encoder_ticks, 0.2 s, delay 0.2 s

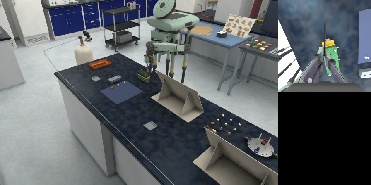R joints -99 104 70 122 68 99 75, 535 215 118, 0 0 -100, 98 -21 0, 4. Torso joints 610. Base. Camera 1719 1460 1027, -54 -63 -56, -76 65 0
923,3226,2845,3435,2819,3173,2900,4,610,0,0,2048

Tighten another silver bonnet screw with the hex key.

932,3230,2848,3432,2817,3172,3299,0,610,0,0,2048
